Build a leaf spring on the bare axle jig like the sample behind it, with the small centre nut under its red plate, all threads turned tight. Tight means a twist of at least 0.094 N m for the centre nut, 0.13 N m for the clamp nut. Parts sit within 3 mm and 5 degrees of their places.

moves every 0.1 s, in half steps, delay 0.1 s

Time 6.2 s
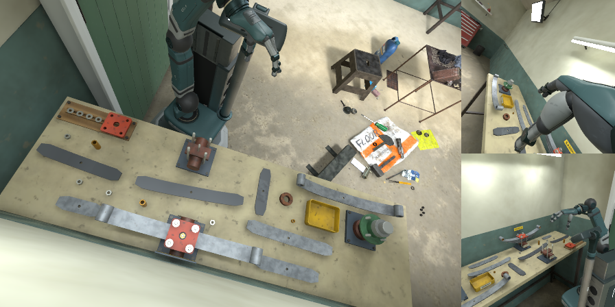C565 R549619369534588466555452431096t515488623i521606624m504606625e488668432

hold
B500500498
B499500492
B499500484
B498500475
B498500466
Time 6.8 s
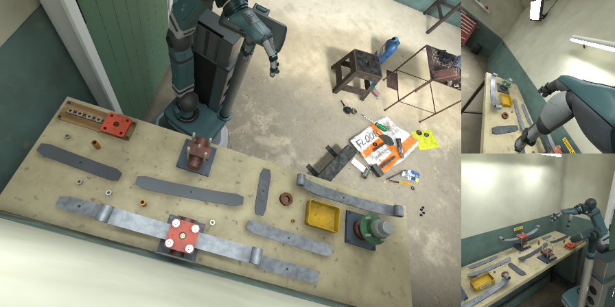C565 R547619368533588465552452429096t515488623i521606624m504606625e488668432

R500500500 B497500458
B497500451
B496500445
R498500500 B496500438
B496500433
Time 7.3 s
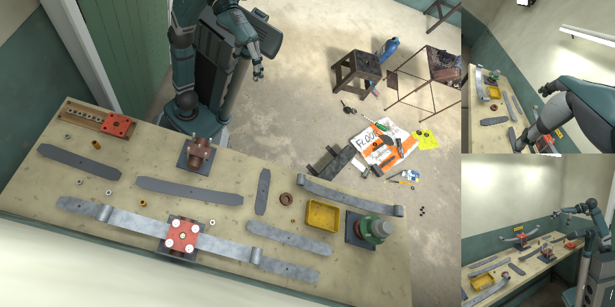C565 R537619363527588460540452422096t515488623i521606624m504606625e489668436

B495500427
B495500423
B494500419
B495501417
B494501414
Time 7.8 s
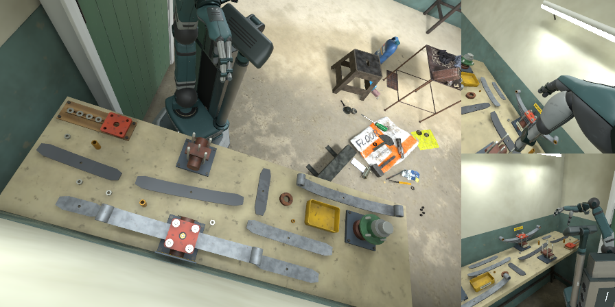C565 R519619360515588455517452414096t515488623i521606624m504606625e493668443

B494501412
B494501412
B494501413
B494501414
B494501416
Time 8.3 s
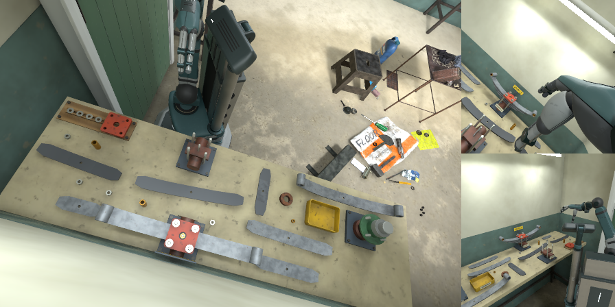C565 R498619362500588452490452413096t515488623i521606624m504606625e499668449

B495501419
B495501422
B495501427
B496501432
B496501439
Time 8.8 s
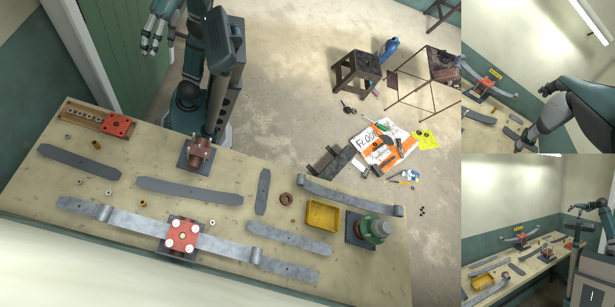C565 R480619370487588454466452419096t515488623i521606624m504606625e506668453

B497501444
B497500452
B497500459
B498500466
B498500474
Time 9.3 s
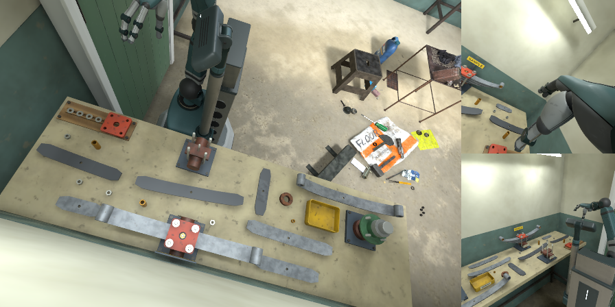C565 R470619377479588457452452427096t515488623i521606624m504606625e511668454

B499500482
R502500498 B499500490
B505500497
R500500500 B519500500
B535500500
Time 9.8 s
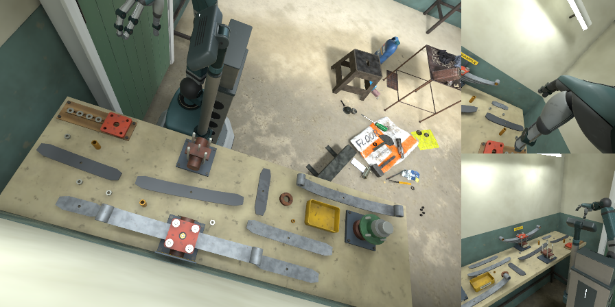C565 R468619379477588458449452429096t515488623i521606624m504606625e512668455

B546500499
B549500498
B542500498
B529500499
hold
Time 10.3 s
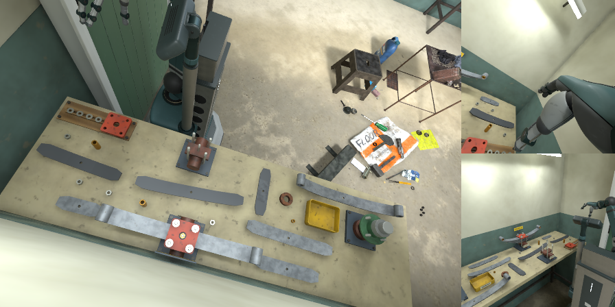C565 R445619384477588458448452429096t515488623i521606624m504606625e491668460

hold
hold
hold
hold
R494506486502500500500 B500500500
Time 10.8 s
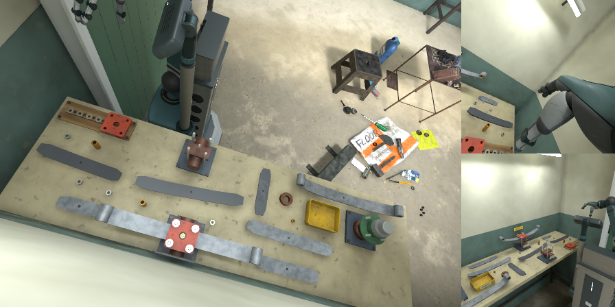C565 R445619385477588458448452429096t515488623i521606624m504606625e489668460

R485514470504498498500
R473530440510496496500
R465544419512494494500
R456560403516494494500
R456568403516494494500
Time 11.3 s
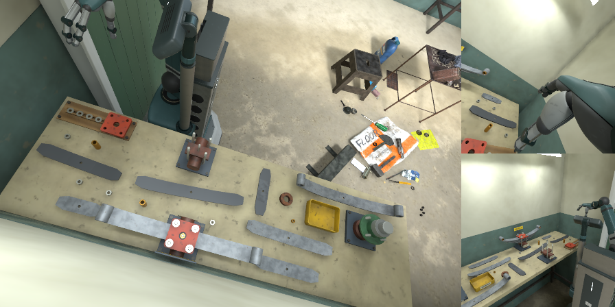C565 R439627371481591464449459424096t515488623i521606624m504606625e485667455

R458576405516494492500
R460582407516496492500
R462586413516496494500
R463592417516496494500
R465594423516496494500
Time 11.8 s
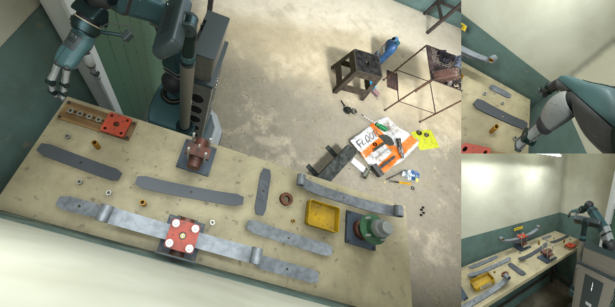C565 R428648348488597478451475417096t515488623i521606624m504606625e477667442

R467596423516496494500
R469592425514498494500
R471584433512498494500
R477562450510498496500
R485540468506498498500
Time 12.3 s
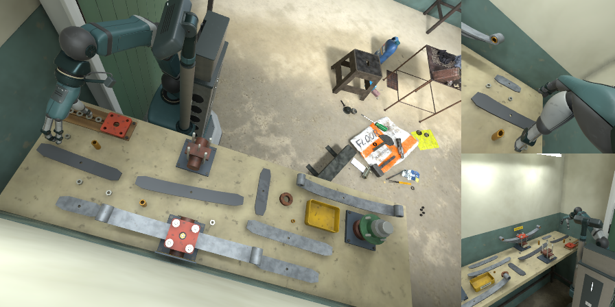C565 R420671330495599490452489413096t515488623i521606624m504606625e470669430

R494516486
R500506496500500500500
hold
R500498500
hold
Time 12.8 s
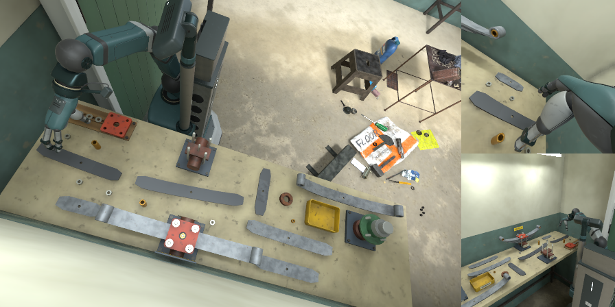C565 R419675327496600492452491413096t515488623i521606624m504606625e468670426

hold
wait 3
R500502500e502488506
Re504480510
Re506474512
Re506474512
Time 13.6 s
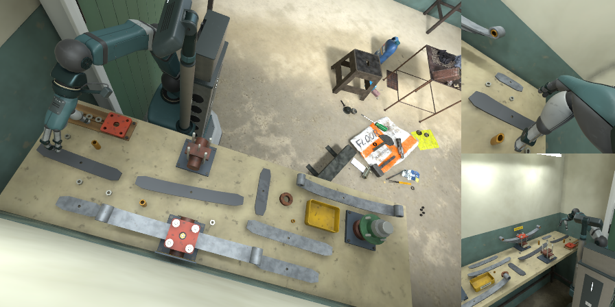C565 R419675327496600492452491413096t515488623i521606624m504606625e469668427

Re506470512
Re506468512
Re508464514
Re508460514
Re508458514
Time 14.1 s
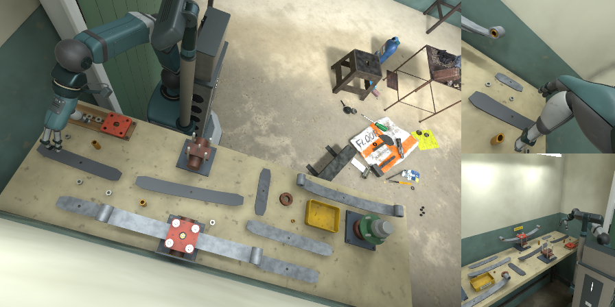C565 R419675327496600492452491413096t515488623i521606624m504606625e471660430

Re506456514
Re506454512
Re506454512
Re506454510
Re504454510
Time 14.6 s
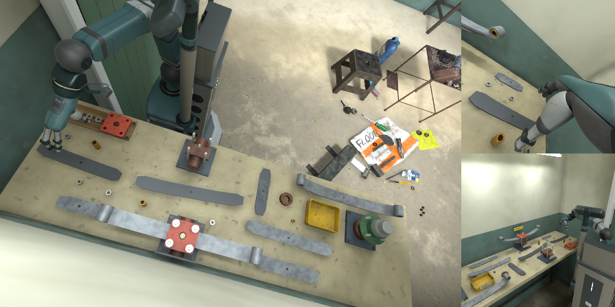C565 R419675327496600492452491413096t515488623i521606624m504606625e472649433

Re504454508
Re504454506
Re502456506
Re502456504
Re502456504
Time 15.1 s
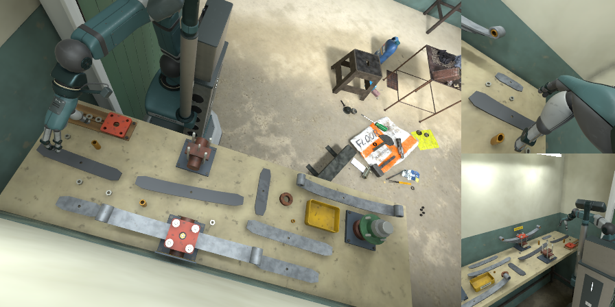C565 R419675327496600492452491413096t515488623i521606624m504606625e474637435

Re502456502
Re500456502
Re500456500
Re500456500
Re500456498
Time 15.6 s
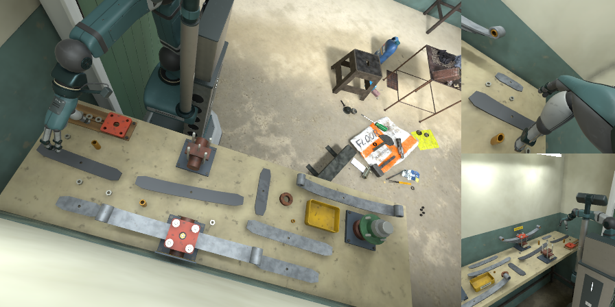C565 R419675327496600492452491413096t515488623i521606624m504606625e474625436

Re498456498
Re498458496
Re498466496
Re498472496
R500498502e498478498
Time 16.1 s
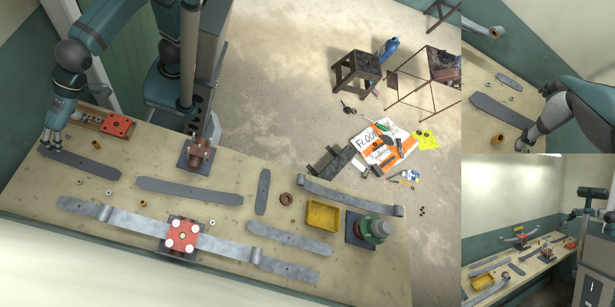C565 R419675327496600492452491413096t515488623i521606624m504606625e474615435

Re498480498
R500498500
Re498488498
hold
hold
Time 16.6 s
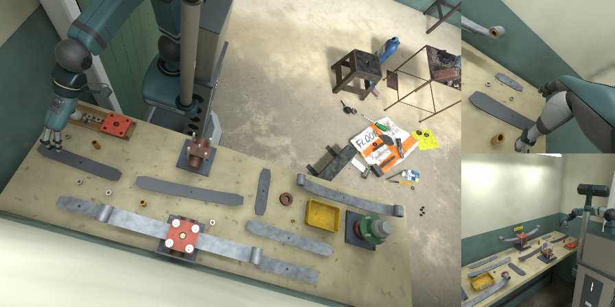C565 R419675327496600492452491413096t515488623i521606624m504606625e473610435

hold
hold
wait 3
Re500492498
hold
Re498486498
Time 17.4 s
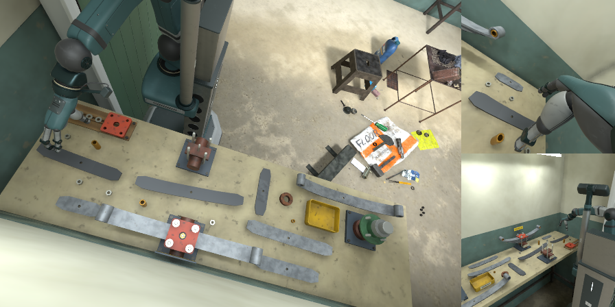C565 R419674327495600492452491413096t515488623i521606624m504606625e473609435

hold
Re498482496
Re498480496
R500500500e498476494
Re498478494
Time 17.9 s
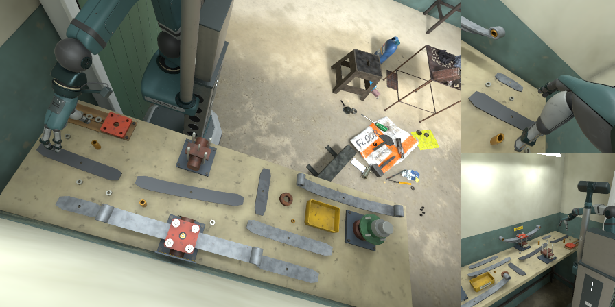C565 R419675327495600492452491413096t515488623i521606624m504606625e473605434

Re496476494
Re496474494
Re496472492
Re496470492
Re494468490
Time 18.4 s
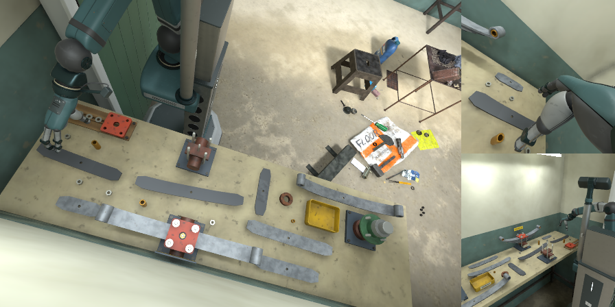C565 R419675327496600492452491413096t515488623i521606624m504606625e472599432

Re494468488
Re494466488
Re494464486
Re492462484
R500502500e492462484
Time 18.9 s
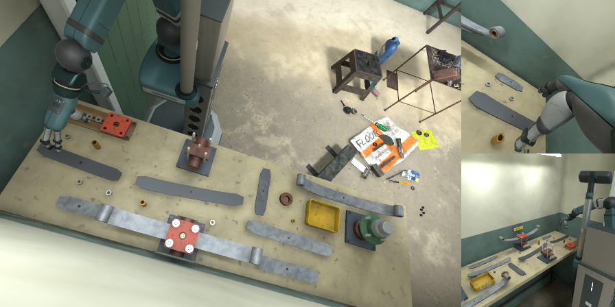C565 R419675327496600492452491413096t515488623i521606624m504606625e470590429

Re492462482
Re490462482
Re490462482
Re490464480
Re490464480
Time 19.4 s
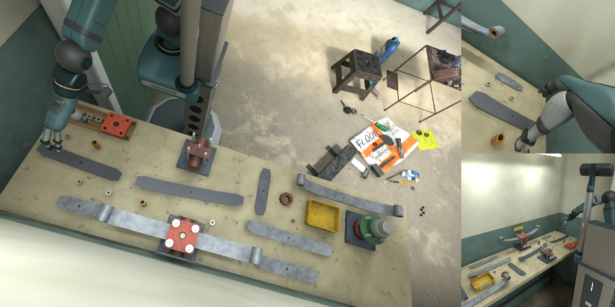C565 R419675327496600492452491413096t515488623i521606624m504606625e468581425

Re490464480
Re488466478
Re488466478
Re488466478
Re488468476
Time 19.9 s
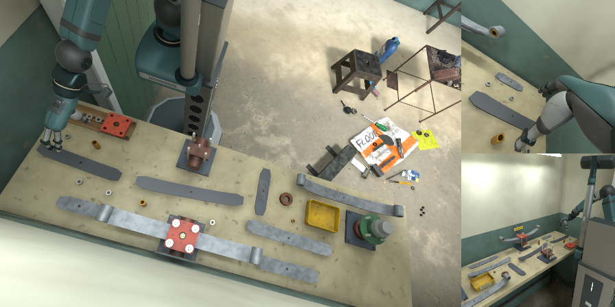C565 R419675327496600492452491413096t515488623i521606624m504606625e465571419

Re488468476
Re488468476
Re488470474
Re488470476
Re488472474
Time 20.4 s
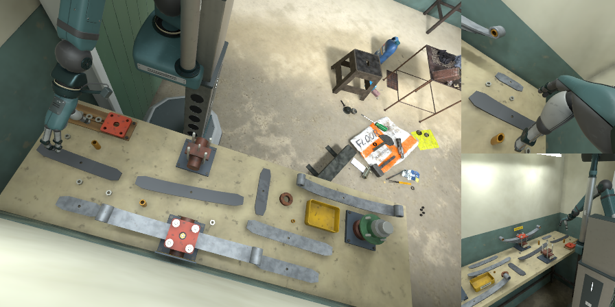C565 R419675327496600492452491413096t515488623i521606624m504606625e461563413

Re486472474
Re486472474
Re486474474
Re486476474
Re486476474
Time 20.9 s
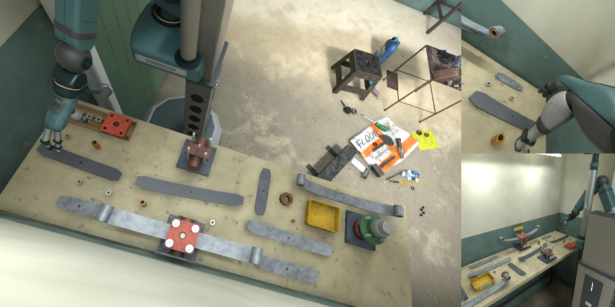C565 R419675327496600492452491413096t515488623i521606624m504606625e458556406

Re486476474
R500498500e486478474
Re486480474
Re486480474
Re486482474
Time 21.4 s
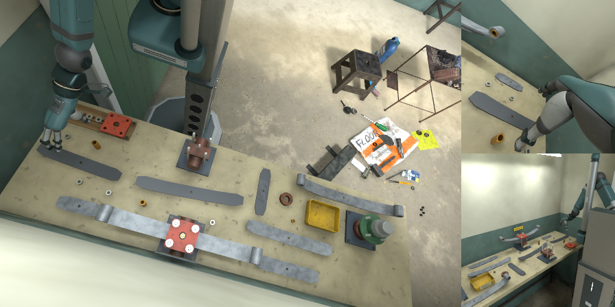C565 R419675327496600492452491413096t515488623i521606624m504606625e454551400

Re486482474
Re486482474
Re488484476
Re490488478
Re490488482
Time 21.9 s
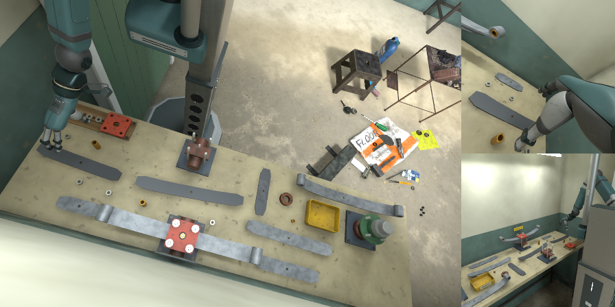C565 R419675327496600492452491413096t515488623i521606624m504606625e450546393

Re492490484
Re494492486
R502498502e494492488
Re494492490
Re496494490
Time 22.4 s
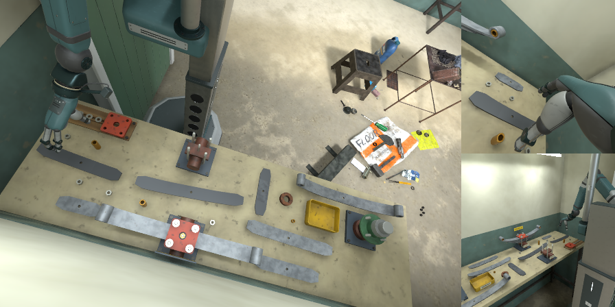C565 R419675327496600492452491413096t515488623i521606624m504606625e448544389

Re496496492
Re496496494
hold
Re498496496
R500498500
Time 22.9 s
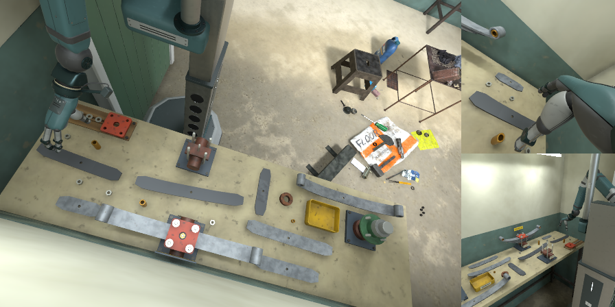C565 R419675327496600492452491413096t515488623i521606624m504606625e447543387

hold
hold
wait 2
Ri499500500m500490500
Ri497500500m500466493
Ri495500500m501446471
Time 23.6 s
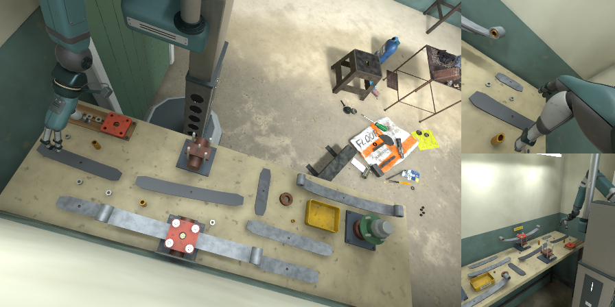C565 R419675327496600492452491413096t515488623i521606624m504604625e447543386

Ri495500500m502453457
Rm502475463
hold
Rm500498493
Rm500500495
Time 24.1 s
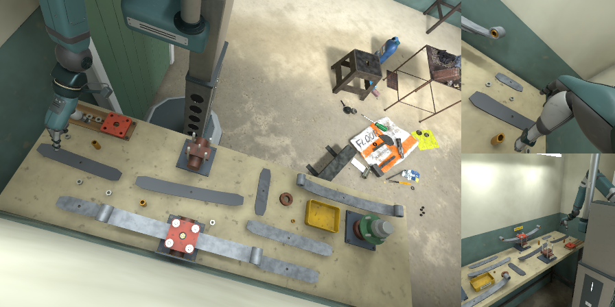C565 R419675327496600492452491413072t515488623i515605624m506544580e447543386

Rm500500496
Rt500502501i500496501
R500506492502498500500t500512502i500483499
R500514482504496500500t500512501i500483497
R501530462508492500500t500512501
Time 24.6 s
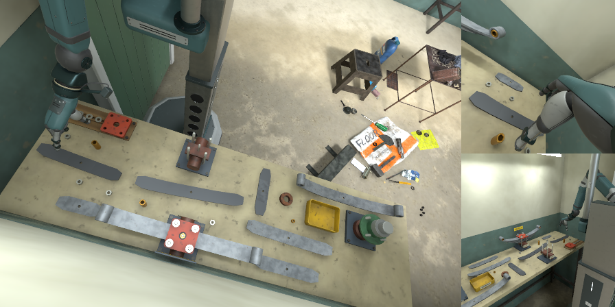C565 R419675326496600492453491412065t515491624i515598625m506544575e447543386

R503544442510488500500i500497496
R505554426512486500500
R505560420514484500500t500501497
R505560420514484500500t500502496
R505560420512484500500
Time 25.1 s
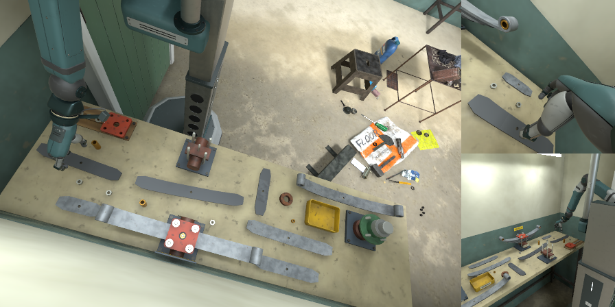C565 R419687312496600502462500407046t515504625i515586619m506544575e447556377

R507558422512486500500t500503498i500499500
R505556424512486500500t500505502i500495500m500500498
R505544438508488502500t500500499i500501500m500500499
R503530458504492502500t500501500i500499500
R502514478502496500500t500504500i500496500m500500499
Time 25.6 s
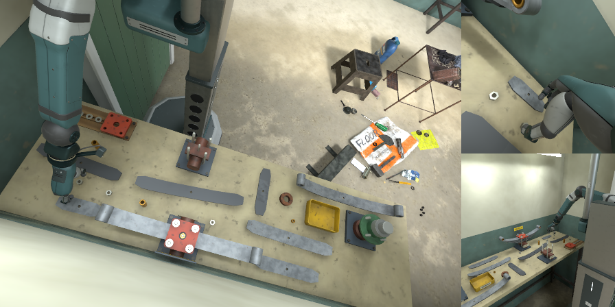C565 R420701293495599513474512404041t516508623i515584619m506544573e448579368

R502504492t499499498i500501500m500500501
Rt499498496
hold
R500500500t500499498
hold
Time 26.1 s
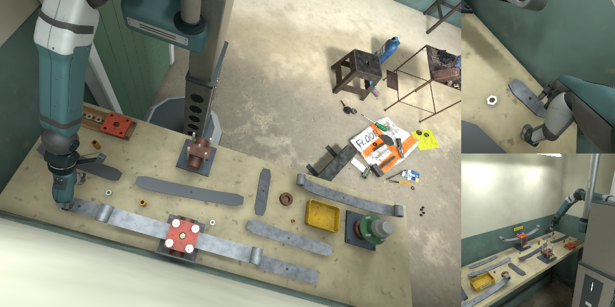C565 R420703290495599514476513404042t515508619i515586619m506544574e448583367

hold
R504512500
R506526500500498500500
R508536498
R508536496
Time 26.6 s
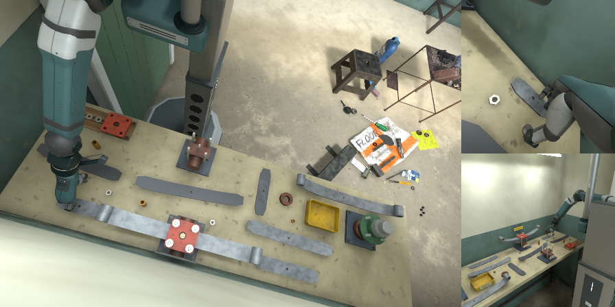C565 R421707290495599514477513404042t515508618i515586619m506544574e449585367

R506532500
R502524500
R500512500
R502510502
R514510504i500502501
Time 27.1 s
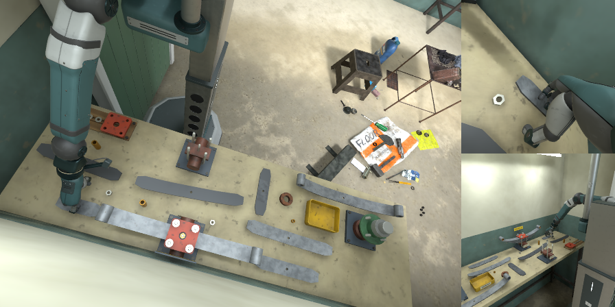C565 R422712289495599513477511403042t515508618i515585619m506544574e449591366

R526508504502500498500
R538506501502500496500i501503501
R548506501502500494500
R552506499i502501501
R552506501502500494500
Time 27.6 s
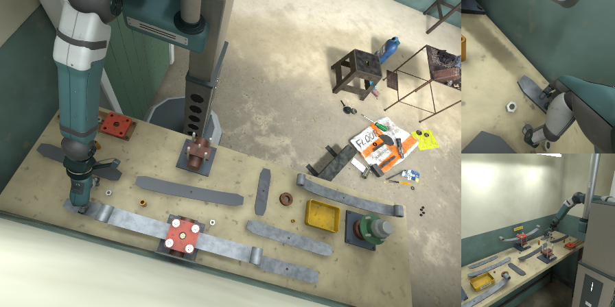C565 R430712289497599512477511403043t515508618i514588619m506544574e452590365

R552506501502500494500
R552506501502500494500i502499500
R552506499
R552506499502500494500i502498500
R552506501i502498501
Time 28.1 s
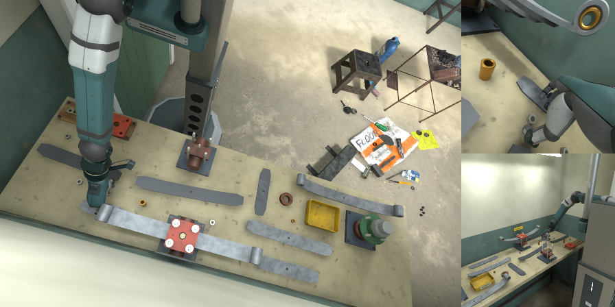C565 R442712288501599511477511403043t515508618i515587619m506544574e457587364

R552506501502500494500
R546506501
R540506501502498496500i501499501
R526506502
R512504502
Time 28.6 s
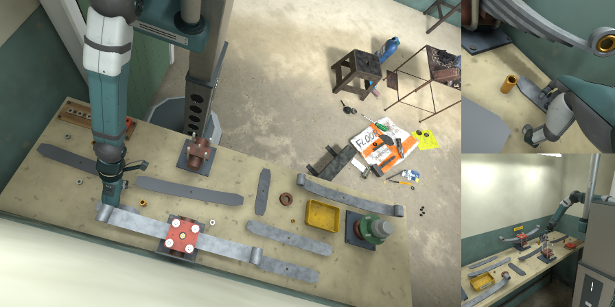C565 R453712288505599510477511403042t515508618i516586620m506544574e463586363

R506492502i500500501
R502480498500500500500t500502497i499501500
R492476480494502500500t500505492
R483480464486502502500
R481488460484502502500t501505493
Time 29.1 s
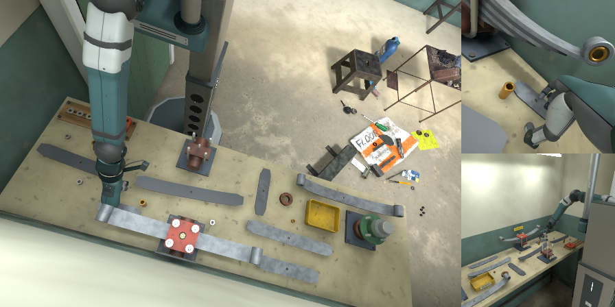C565 R452708285505600508477508403039t515511613i515586620m506544574e463584363

R483492464486502502500t500505501i500492498m500500499
R492496480t500501499i500496494m501500500
Rt500500498i500497492m501500500
Ri500499492m500500501
Rt500502500i500497500m499500500
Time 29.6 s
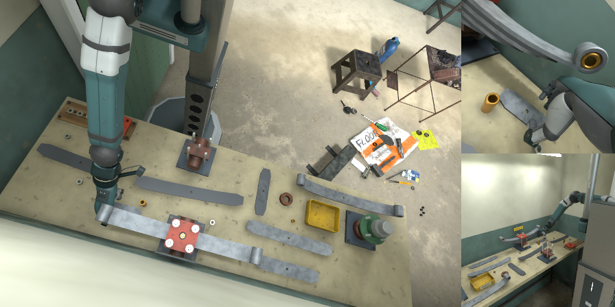C565 R450707279503600500476501403032t515515609i515581613m507544574e462587363

Rt501512497i501488497m500500497
Rt500500499i500499497m500499500
Rm500500501
hold
hold
